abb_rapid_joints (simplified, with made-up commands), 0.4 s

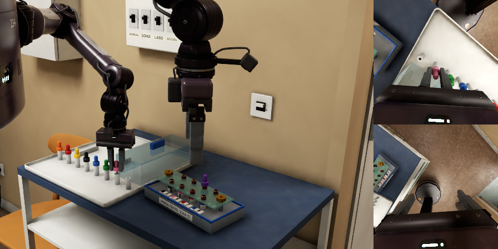R joints 135 32 -130 98 -72 34 148, 505 -199 355, 0 0 -100, 0 -100 0, 110. L joints 82 83 -118 119 -58 -18 19, 308 356 66, 0 0 -100, -98 21 0, 20. Torso joints 893. Base. Camera 452 -897 620, 6 95 -31, 100 -5 2
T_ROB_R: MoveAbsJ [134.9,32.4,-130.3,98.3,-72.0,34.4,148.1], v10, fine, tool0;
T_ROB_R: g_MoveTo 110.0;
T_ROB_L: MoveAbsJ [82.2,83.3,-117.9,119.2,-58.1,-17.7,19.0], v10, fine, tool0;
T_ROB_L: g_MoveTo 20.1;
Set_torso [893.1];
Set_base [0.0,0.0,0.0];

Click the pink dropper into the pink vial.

T_ROB_R: MoveAbsJ [134.6,32.3,-130.4,98.0,-71.9,34.3,147.9], v10, fine, tool0;
T_ROB_L: MoveAbsJ [89.1,83.7,-113.3,123.3,-69.3,-13.3,31.5], v200, fine, tool0;
T_ROB_L: g_MoveTo 0.1;
Set_base [-0.1,0.0,0.0];
